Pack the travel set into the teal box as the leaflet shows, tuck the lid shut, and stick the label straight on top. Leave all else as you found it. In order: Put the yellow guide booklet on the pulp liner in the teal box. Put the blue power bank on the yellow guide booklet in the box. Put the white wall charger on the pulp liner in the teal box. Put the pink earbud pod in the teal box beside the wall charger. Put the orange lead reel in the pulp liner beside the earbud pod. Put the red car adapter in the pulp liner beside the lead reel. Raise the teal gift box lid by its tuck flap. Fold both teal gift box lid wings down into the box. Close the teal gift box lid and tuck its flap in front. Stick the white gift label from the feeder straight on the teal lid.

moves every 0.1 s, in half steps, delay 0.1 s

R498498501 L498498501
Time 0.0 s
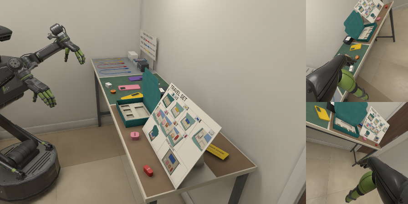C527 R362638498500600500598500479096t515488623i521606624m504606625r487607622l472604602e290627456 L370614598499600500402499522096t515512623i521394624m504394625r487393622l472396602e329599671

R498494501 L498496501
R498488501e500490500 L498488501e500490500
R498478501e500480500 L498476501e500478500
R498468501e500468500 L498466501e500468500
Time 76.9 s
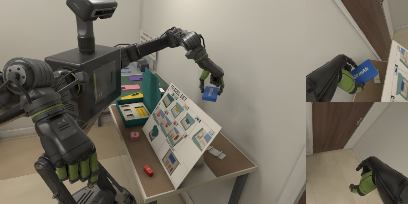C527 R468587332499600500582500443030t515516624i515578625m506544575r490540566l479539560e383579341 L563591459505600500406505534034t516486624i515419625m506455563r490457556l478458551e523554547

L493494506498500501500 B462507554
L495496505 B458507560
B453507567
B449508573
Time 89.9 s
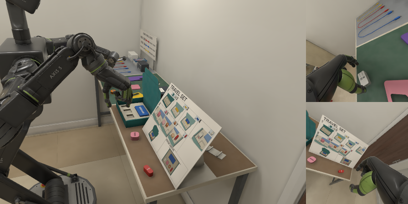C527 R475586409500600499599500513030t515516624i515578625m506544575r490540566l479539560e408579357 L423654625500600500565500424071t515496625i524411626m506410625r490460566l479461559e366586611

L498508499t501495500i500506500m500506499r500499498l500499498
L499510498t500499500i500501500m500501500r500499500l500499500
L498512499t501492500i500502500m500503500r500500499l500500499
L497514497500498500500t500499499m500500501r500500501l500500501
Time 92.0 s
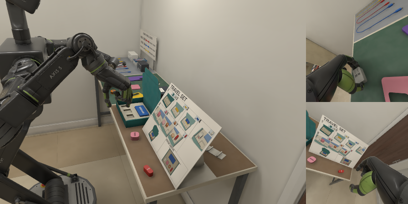C527 R475586409500600499599500513030t515516624i515578625m506544575r490540566l479539560e408579357 L423663624500600500566500425045t515483624i524423625m506423625r490459564l479461557e368590611

Lt501482497i499509499m500509498r500500497
Ll501499498
Lr500500497l501499498
Ll500499498
Lr500500497l500500498
hold
Lr500499497l500499498
L498498499
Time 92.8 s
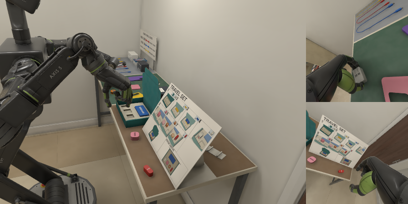C527 R475586409500600499599500513030t515516624i515578625m506544575r490540566l479539560e408579357 L423663624500600500566500425045t515483624i523423625m507423625r490460559l479460553e368590611

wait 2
Lr500499499l500500499
hold
L498484501e502486501
L498456501
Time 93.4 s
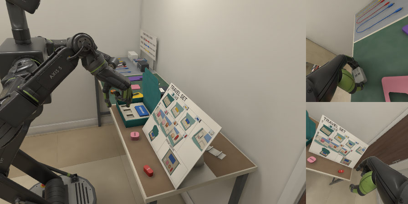C527 R475586409500600499599500513030t515516624i515578625m506544575r490540566l479539560e408579357 L423663624500600500566500425045t515483624i523423625m507423625r490458556l478458551e368588611

L502430493500504500500
L508416481498512501500
L520430458500528500500
L535462429500548500500
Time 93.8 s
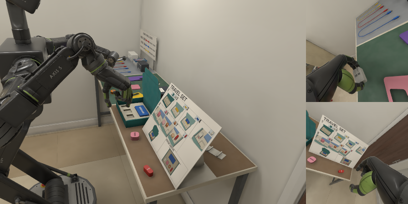C527 R475586409500600499599500513030t515516624i515578625m506544575r490540566l479539560e408579357 L424650622500600500563499422045t515483624i523423625m507423625r490458556l478458551e366584612

L546486407500562500500e523488494
L547496403500566500500
L547498403499566498500
L545498403499564498500
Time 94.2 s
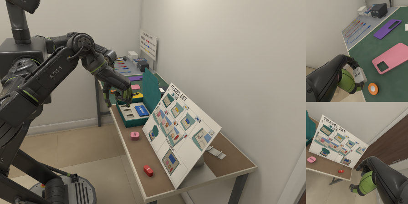C527 R475587409500600499599500513030t515516624i515578625m506544575r490540566l479539560e408578357 L434645602500600500519500402045t515483624i523423625m507423625r490458556l478458551e372581610

L546498405499564498500e539496484
L548498405498566499500e537492484
L546498405498566499500e537496482
L546498405499564498500e540496479
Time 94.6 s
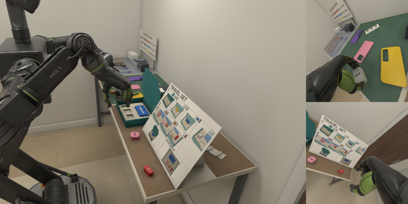C527 R475586409500600499599500513030t515516624i515578625m506544575r490540566l479539560e407578357 L445645581501600499470499405045t515483624i523423625m507423625r490458556l478458551e381581606

L546498405499564498500
L546496405499566498500
L546496407498566499500
L546498407498564499500e535496476
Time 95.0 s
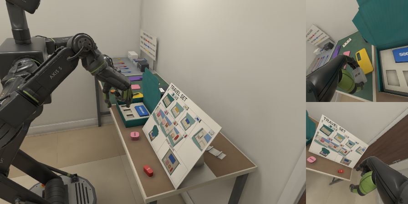C527 R475587409500600499599500513030t515516624i515578625m506544575r490540566l479539560e408579357 L455645559501600499428500431045t515483624i523423625m507423625r490458556l478458551e390580601

L539512420498556499500e536502472
L528536441499542498500e529518476
L516554465500526500500e517530485
L505552488e510530489
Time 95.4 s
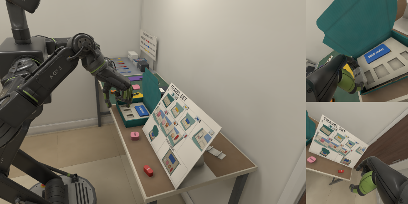C527 R475587409500600499599500513030t515516624i515578625m506544575r490540566l479539560e408578357 L463648544500600498408499460045t515483624i523423625m507423625r490458556l478458551e395581597

L498536501498500499500
L497516503
hold
hold
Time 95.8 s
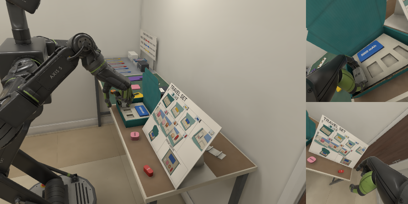C527 R475586409500600499599500513030t515516624i515578625m506544575r490540566l479539560e408578357 L464657543500600497407499464045t515483624i523423625m507423625r490458556l478458551e396586595

hold
hold
L497498503
hold
L499498502
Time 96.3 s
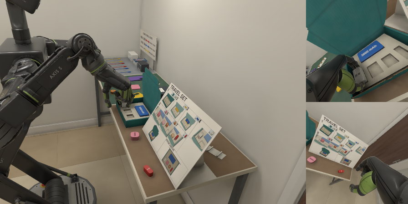C527 R475587409500600499599500513030t515516624i515578625m506544575r490540566l479539560e408578357 L464657543500600497407499464045t515483624i523423625m507423625r490458556l478458551e396586595

hold
hold
hold
L497504503500502500500
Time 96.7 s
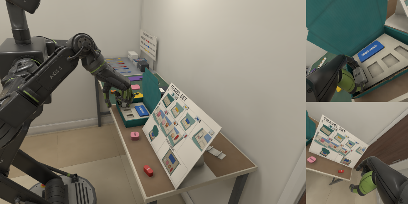C527 R475587409500600499599500513030t515516624i515578625m506544575r490540566l479539560e408578357 L464657543500600497407499464045t515483624i523423625m507423625r490458556l478458551e396586595

L497508503
L497512503
L497512503
L496512501
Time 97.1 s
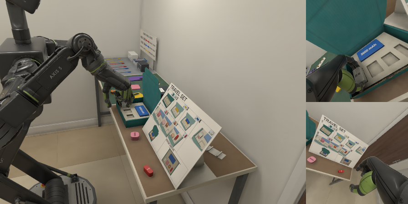C527 R475587409500600499599500513030t515516624i515578625m506544575r490540566l479539560e408578357 L464659543500600497406499465045t515483624i523423625m507423625r490458556l478458551e396588595

L498512501
hold
hold
hold
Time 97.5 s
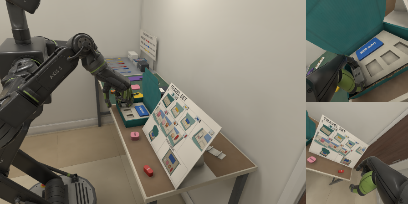C527 R475587409500600499599500513030t515516624i515578625m506544575r490540566l479539560e408578357 L464661543500600497406499465045t515483624i523423625m507423625r490458556l478458551e396589595

Rt500499500i500501500
Rt500493501i501508501m499501511
Rt500484501i504517501m498513533
Rt500481500i505524499m499544547
Rt501483499i506517499m501557538
Rt500489499i505508499m502549517
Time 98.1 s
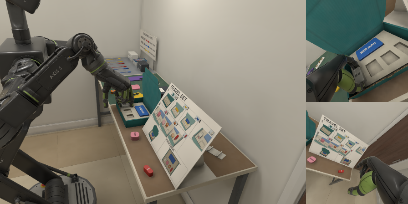C527 R475587409500600499599500513070t515499625i519599626m504568618r490540566l479539560e408578357 L464661543500600497406499465045t515483624i523423625m507423625r490458556l478458551e396589595

Rt500491498i503504499m501520502
Rm500509499
Rt500497499m500504499
R499508511t500513501i500488501m500490500 Lt500491499i500504500m499504500
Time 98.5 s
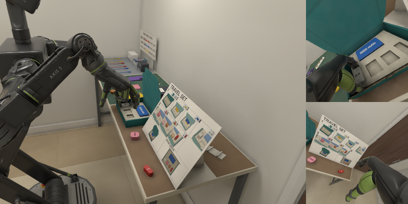C527 R475587409500600499599500513096t515488623i523605624m506604626r490540566l479539560e408578357 L464661543500600497406499465045t515483624i523423625m507423625r490458556l478458551e396589595

R501526529t500511501i500488501m500489500 Lt500499500i500501500m500501500
R505546550500502500500t500514501i501488500m500489500 Lt500502500i500498500m500498500
R507564568t500510500i501490500m500489500 L501500502t500504500i500496500m500496500
R511578580500502500500t500504500i500499500m500498499r500500499l500500499 L501486502t500504500i500495500m500496500
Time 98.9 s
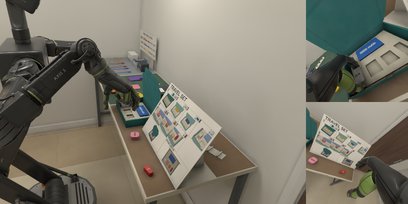C527 R477594416500600499599500512075t515502625i524592625m506593626r490540566l479539560e411577358 L464661543500600497406499465049t515485624i524422626m506422625r490458556l478458551e396589595

R512584586t500504500i500496500m500497500 L499460502i500497500
R510584586501502498500t500502500i500499500m500499500 L490446519500504500500r500501502l500501501e484460519
R510586586t500507500i500496500m500495500r500500498l501500499 L473446546500514500500r500502506l501502505
R511586588500502500500t500501500i499500500m500499500r500500501l501500500 L457460573502522499500l500501504
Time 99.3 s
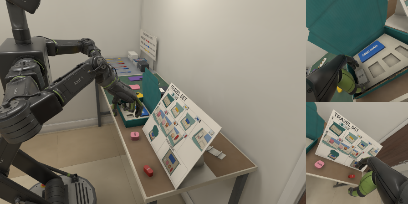C527 R480613435500600500599500510065t515507625i524587626m506588625r490540565l478539559e425577364 L463653546500600498405499468056t515489624i524418626m506418625r490459557l478459552e391582600

R509584589500504500500t500505500i500497500m500497500r500500499l500500499 L446482595502528499500l500501503
R511584588t500498500i500499500m500499500r500500501l500500501e585516565 L442496604501530502500r500500502l500500502
R513586588 L441498606501532502500r500500502
R512580579501502498500 L442498604502532499500r500500502e388480531
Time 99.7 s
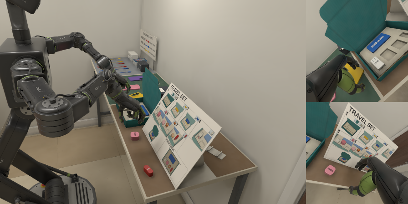C527 R482631452499600500600501509059t515511625i524585626m506585625r490540565l479539559e439580374 L453650564499600499401499485056t515489624i524418626m506418625r490460562l478460556e373579610

R508576572t500499500 L442498604502532499500r500500502l500500502e397480519
R509564558 L445498599502530499500r500500502e410486511
R506548538500502500500 L449498590502528499500r500500502
R503526518 L460500570502522499500l501500501
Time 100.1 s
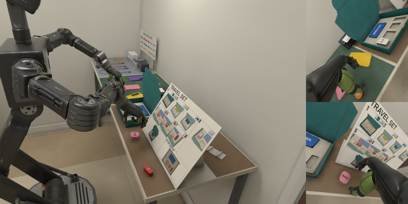C527 R485649469500600500600500508062t515508625i524585626m506585625r490540566l479539560e453588392 L440650589500600500401500511056t515489624i524418626m506418625r490460565l478460558e346576615

R499512504 L474510542500514500500l501501501
L485508522500508500500
hold
hold
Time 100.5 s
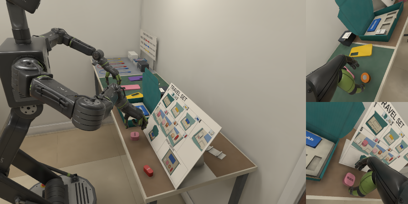C527 R485651471500600500600500507062t515508625i524585626m506585625r490540566l479539560e453589393 L435651598500600499402500521056t515489624i524418626m506418625r490460566l479461559e341577615

hold
L498498499
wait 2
R499496496 L499498496
L498498494
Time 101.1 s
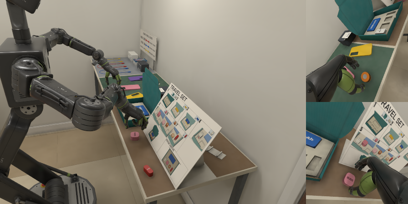C527 R485651471500600500600500507062t515508625i524585626m506585625r490540566l479539560e453589393 L435651598500600500402500521056t515489624i524418626m506418625r490460566l479461559e341577615

R499498498
L498498499
hold
R498502499
R498516499t500505500i500498500m500497500l500500499
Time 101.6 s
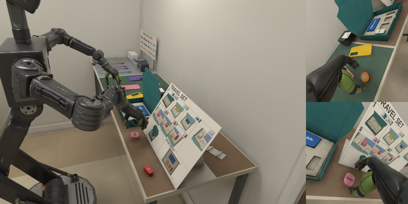C527 R485651470500600500600500507062t515508625i524585626m506585625r490540566l479539560e453589392 L435652598500600500402500521056t515489624i524418626m506418625r490460566l479461559e341577615

R498532499t500503500i500497500l500501500
R498538499t500505500i500498500
R498538499t500499500i500500499l500500501
R498532501t500499500i500499500
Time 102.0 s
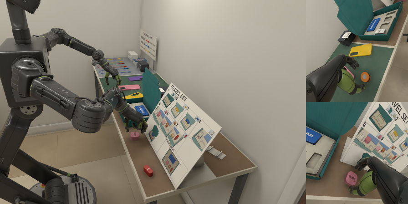C527 R485658471500600500600500507055t515512625i524583626m506582625r490540566l479540559e453592394 L435652598500600500402500521056t515489624i524418626m506418625r490460566l479461559e341577615

R498524499t500499500
R498514499
hold
hold
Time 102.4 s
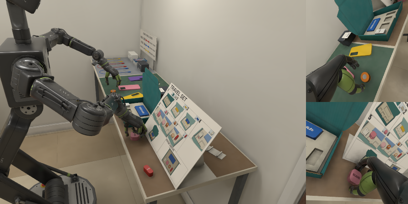C527 R485663471500600500600500507056t515511625i524582626m506582625r490540566l478539560e453594394 L435652598500600500402500521056t515489624i524418626m506418625r490460566l479461559e341577615

Rt500505500i500494500m500494500
Rt500501500i500499500m500499500
Rt500507499i500497499m500496499r500500499l500500499
Rt500504500i500494500m501495500r500500501
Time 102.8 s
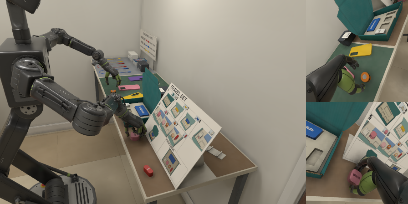C527 R485663471500600500600500507050t515514624i524579625m506579625r490540566l478539560e453594394 L435652598500600500402500521056t515489624i524418626m506418625r490460566l479461559e341577615

Rt500504500i500495500
Rt500503500i500496500m500496500r500500501l501500500
Rt500501500i500499500m500499500
Rt500507499i500496499m500497499r500500498l500500499
Rt501514498i499493499m500494498r500500497l500500497
Rt501517497i499492499m500492498
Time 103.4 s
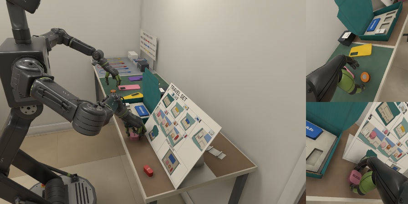C527 R485663471500600500600500507041t515518624i524574625m507574625r490540565l479539559e453594394 L435652598500600500402500521056t515489624i524418626m506418625r490460566l479461559e341577615

Ri499492499r500500497l501501497
Rt501517496i499490498m499491498r500500497
Rl501501498
Rr500500497l500500498
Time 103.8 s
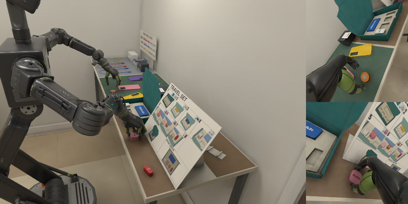C527 R485663471500600500600500507039t515520624i523573625m506574625r491540562l479540555e453594394 L435652598500600500402500521056t515489624i524418626m506418625r490460566l479461559e341577615

Rl500500498
R498494499
R498470499m500492498r500501497l500501498
R498444501
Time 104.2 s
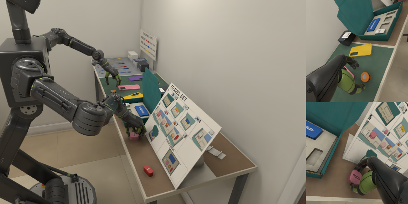C527 R485662471500600500600500507039t515519624i523573625m506573625r491540559l479540553e453593394 L435652598500600500402500521056t515489624i524418626m506418625r490460566l479461559e341577615

R497426511499498498500
R493420527500496500500r499501499l500501499e515470519
R482444565500490500500e532478550
R473476602500484500500
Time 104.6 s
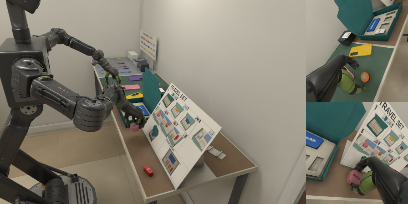C527 R484647475501600500600499509039t515519624i523573625m506573625r490541557l478542551e457588398 L435651598500600500402500521056t515489624i524418626m506418625r490460566l479461559e341577615

R469494618500482500500t500517497r500502499
R467496620500484500500
R465498619500484500500e525508611
R467498618502482499500e516502609
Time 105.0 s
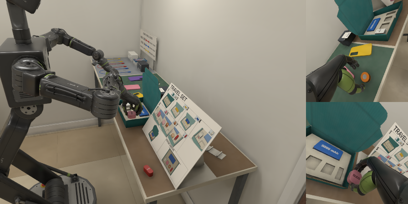C527 R477646501500600500598500522039t515519624i523573625m506573625r490543556l478542551e464591422 L435652598500600500402500521056t515489624i524418626m506418625r490460566l479461559e341577615

R467498618502482501500e506504612
R467502612502484501500e498512602
R477522585502488499500e492518579
R485544554502492499500
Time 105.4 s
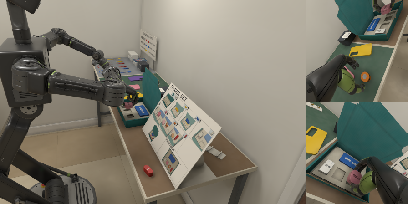C527 R471646524499600500594501533039t515519624i523573625m506573625r490543556l478542551e464592440 L435652598500600500402500521056t515489624i524418626m506418625r490460566l479461559e341577615

R492550523
R499544502
R499524496
R499506496
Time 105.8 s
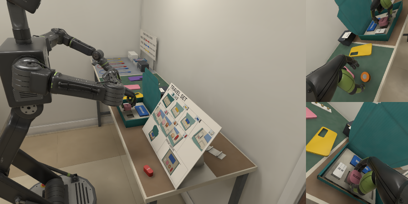C527 R469657532499600500593500536039t515519624i523573625m506573625r490543556l478542551e462598447 L435652598500600500402500521056t515489624i524418626m506418625r490460566l479461559e341577615

hold
hold
hold
hold
